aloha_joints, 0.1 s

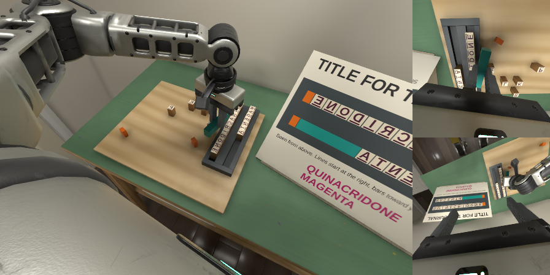R joints 142 0 -112 64 -35 98 -123, 402 28 463, 0 0 -100, 0 100 0, 110. L joints 77 49 -90 107 79 -84 50, 423 200 97, 0 1 -100, 15 99 1, 17. Torso joints 433. Base. Head 32 53. Camera 103 39 497, 51 31 -80, 52 -85 0
[1.352, 0.850, -1.565, 1.863, 1.380, -1.464, 0.873, 0.15, 2.475, 0.001, -1.951, 1.118, -0.619, 1.710, -2.140, 1.00, 0.433, 0.000, 0.000, 0.000, 0.550, 0.931]

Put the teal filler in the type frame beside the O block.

[1.349, 0.748, -1.579, 1.915, 1.364, -1.480, 1.193, 0.09, 2.476, -0.001, -1.950, 1.110, -0.618, 1.715, -2.142, 1.00, 0.431, 0.000, 0.000, 0.000, 0.550, 0.930]
